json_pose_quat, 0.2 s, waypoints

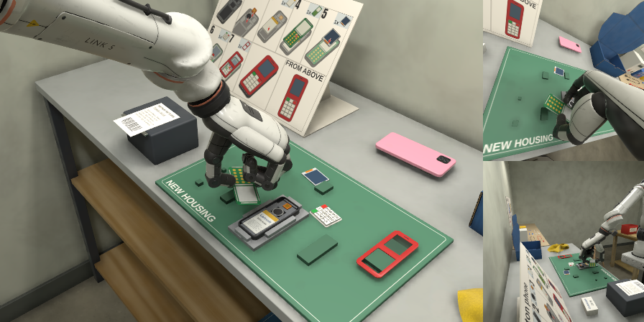R 606 9 55, -10 7 -99, 78 -62 -13, 17, tips 24 39 154, 24 93 156, 9 62 97, -14 58 86, -30 57 78. Camera 104 -418 602, 61 53 -60, 65 -76 -1
{"arm": {"position": [0.606, 0.009, 0.055], "rotation": [0.056, -0.898, -0.434, 0.031], "gripper": 0.017, "thumb": [0.024, 0.039, 0.154], "index": [0.024, 0.093, 0.156], "middle": [0.009, 0.062, 0.097], "ring": [-0.014, 0.058, 0.086], "little": [-0.030, 0.057, 0.078]}}

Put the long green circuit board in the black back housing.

{"arm": {"position": [0.607, 0.000, 0.056], "rotation": [0.051, -0.840, -0.539, 0.036], "gripper": 0.002, "thumb": [0.025, 0.042, 0.153], "index": [0.025, 0.090, 0.156]}}
